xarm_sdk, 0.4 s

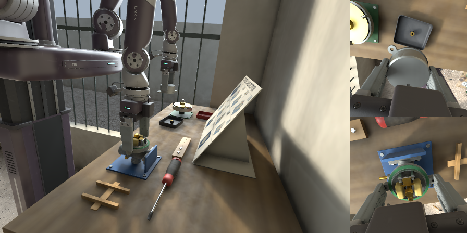R 335 -78 83, 2 0 -100, 0 -100 0, 90. L 297 303 181, 0 0 -100, -4 -100 0, 70. Base. Camera 558 -514 325, -24 92 -32, 96 28 9
right.set_servo_cartesian([334.5, -77.8, 82.9, -179.8, -1.1, 0.0])
right.set_gripper_position(811)
left.set_servo_cartesian([297.4, 302.9, 180.8, -179.7, -0.1, -2.0])
left.set_gripper_position(634)
base.move(0.0, 0.0, 0.0)

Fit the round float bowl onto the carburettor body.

right.set_servo_cartesian([337.9, -93.1, 113.9, -179.7, -1.1, 0.1])
left.set_servo_cartesian([309.3, 184.5, 181.5, -179.6, -0.2, -51.0])
left.set_gripper_position(544)
base.move(0.0, 0.2, 0.0)
